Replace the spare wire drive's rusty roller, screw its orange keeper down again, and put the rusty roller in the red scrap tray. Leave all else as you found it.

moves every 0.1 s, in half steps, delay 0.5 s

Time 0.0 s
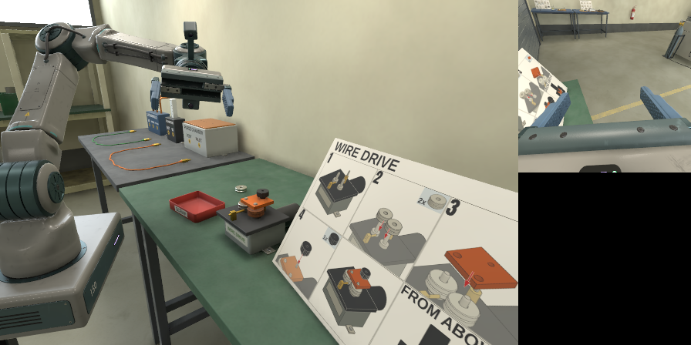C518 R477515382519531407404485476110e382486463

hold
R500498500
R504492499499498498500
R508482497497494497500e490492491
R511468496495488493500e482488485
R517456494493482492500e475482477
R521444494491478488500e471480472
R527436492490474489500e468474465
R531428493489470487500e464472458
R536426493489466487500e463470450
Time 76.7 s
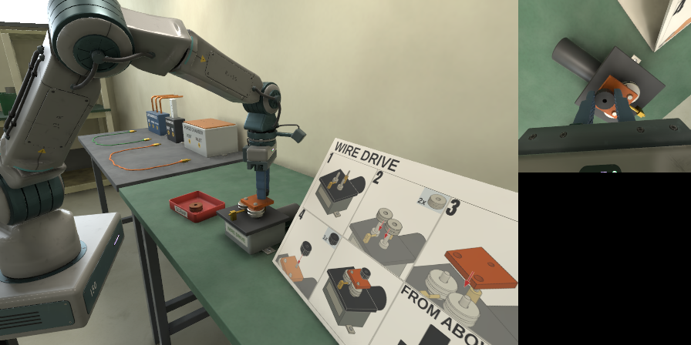C518 R505576430500600500457500410028e445485374

R502500506500620500500
R502500506501620502500
R502500506501618502500e492488531
R502500506500618500500
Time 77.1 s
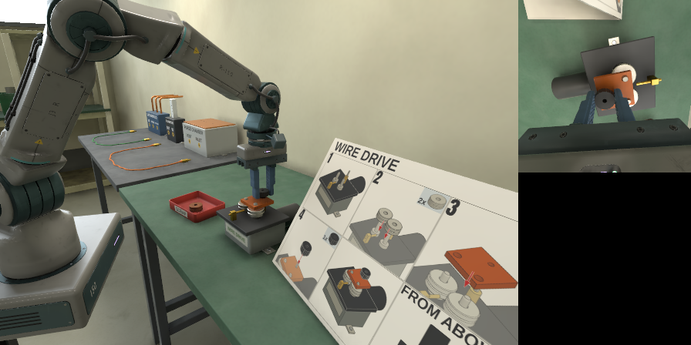C518 R505576429500600500404500470028e441480382

R504500505500618500500
R504500505500618500500
R504500505500618500500
R504500505500620500500
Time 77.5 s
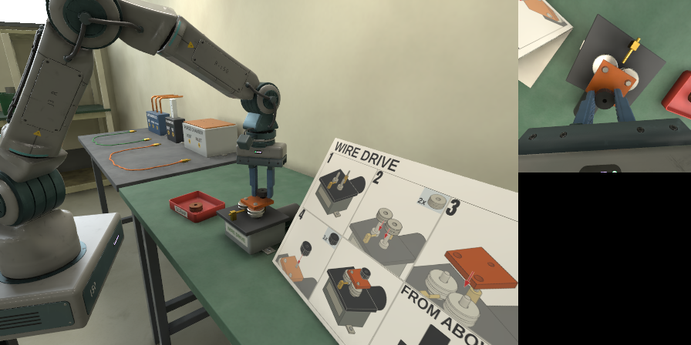C518 R505577429500600499414500550028e438477389

R503500503500620500500e493496522
R505500502500618500500
R505500502500618500500
R503500501500618500500
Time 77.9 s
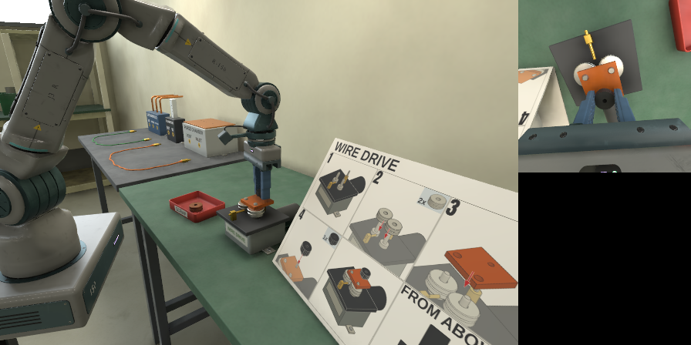C518 R504577429499600499488501599028e436475396

R503500501500620500500
R503500501500620500500
R502500499500618500500
R502500499501618502500
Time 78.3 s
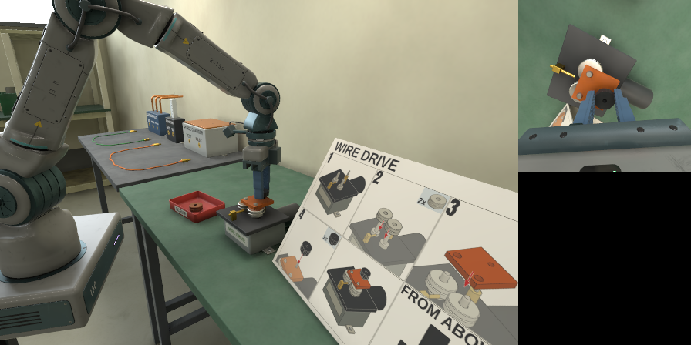C518 R505577430499600500557501582028e434474401

R500500500501618502500
R500500500501620502500e495500517
R499500498501620502500
R497500499501618502500
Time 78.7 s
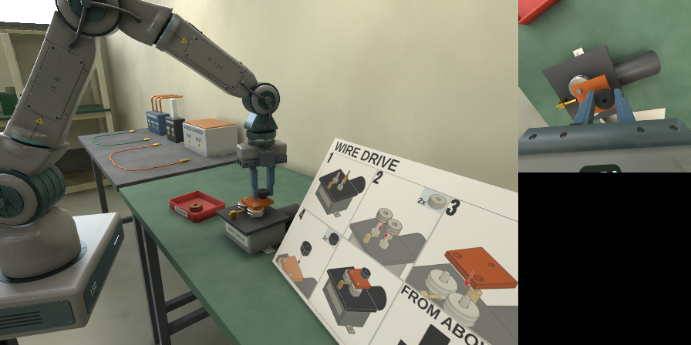C518 R505577430500600500599500514028e432473406

R497500499501594502500
R498500501501550502500
hold
hold
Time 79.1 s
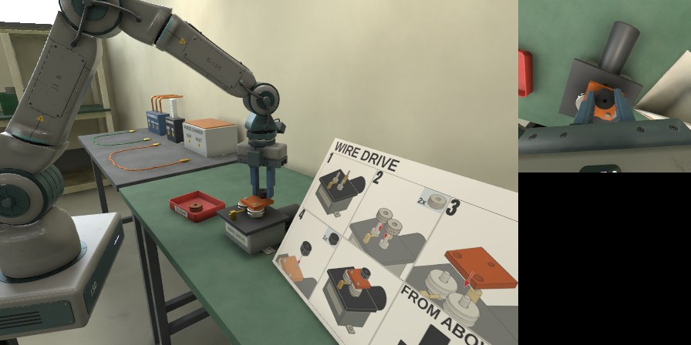C518 R505577430500600500571499429028e431473410

hold
R498500501501486502512
R498500501501468502500
R499498498500434500500
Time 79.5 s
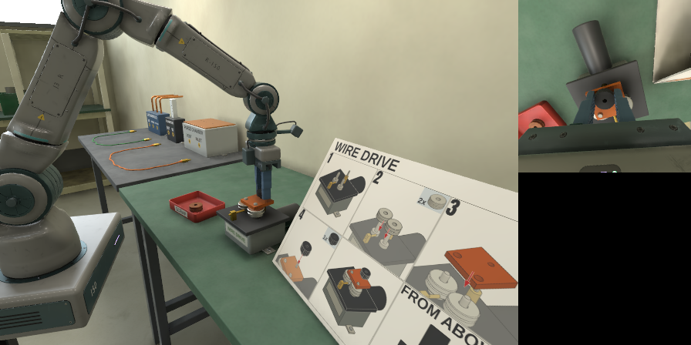C518 R505577430501600499535499406028e430473413

R499500498500406500500
R500500500502388499500
R501500502500384500500
R500498500500382500500
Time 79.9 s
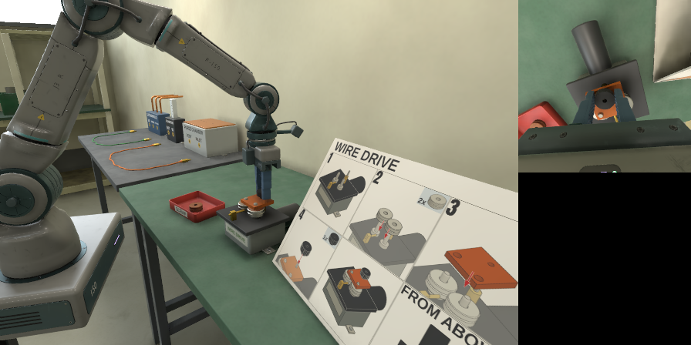C518 R505577430500600499540499409040e431473412

R500500500500382500500e507502472
R500500500500384500500
R502500499500384500500
R500500500500384500500
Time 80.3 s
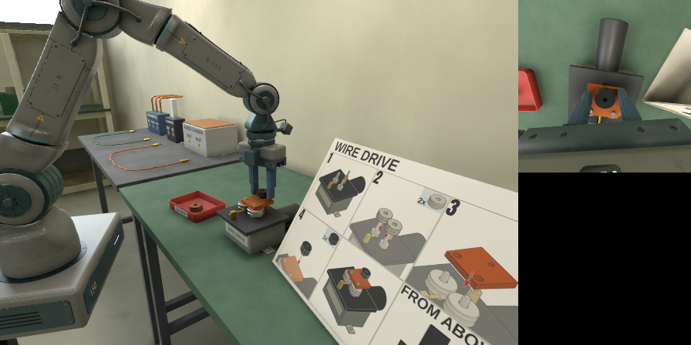C518 R505577430500600500587500451040e431473409

R500500500502384499500
R500500500502384499500
R500498500500384500500e511504471
R500500500499382498500
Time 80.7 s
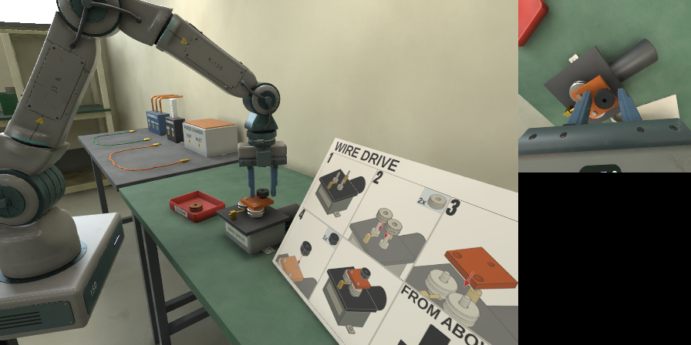C518 R505577430500600499595501530040e433474404

R500500500500382500500
R500500500500384500500
R500500500500384500500
R500500500500384500500
